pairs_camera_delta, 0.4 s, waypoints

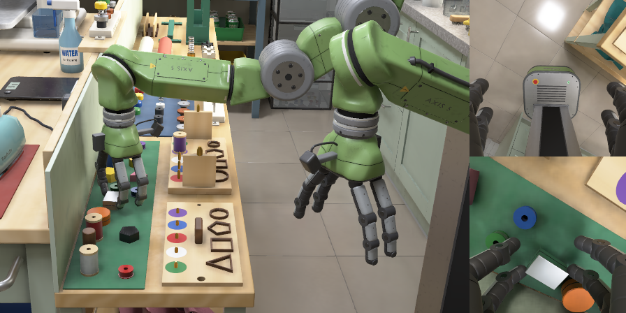R -224 73 1334, -4 92 40, 57 35 -74, 59, tips 18 -38 147, 18 38 147, -18 31 146, -18 -33 147. L 155 103 969, -4 92 40, -58 -35 74, 126, tips 18 74 147, 18 -74 147, -18 -74 147, -18 74 147. Base. Camera 636, 4 -92 -40

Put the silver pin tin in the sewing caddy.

R: position x=+12 y=-64 z=-2 rotation rx=-0.7 ry=+16.1 rz=+7.3 thumb thumb_x=+0 thumb_y=+0 thumb_z=+0 index index_x=+0 index_y=+0 index_z=+0 middle middle_x=+0 middle_y=-14 middle_z=-4 ring ring_x=+0 ring_y=+15 ring_z=-3 | L: position x=+0 y=+0 z=+0 | base forward=+0 left=+0 turn_left=+0.0
